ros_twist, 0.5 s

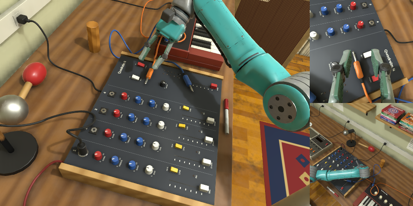R 893 -427 132, 34 61 -71, 93 -30 19, 36. Camera 808 95 576, 6 -64 -77, -97 -23 12

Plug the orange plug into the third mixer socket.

twist: {linear: {x: -0.002, y: -0.036, z: -0.030}, angular: {x: 0.19, y: 0.28, z: -0.20}}
gripper: {position: 0.036}
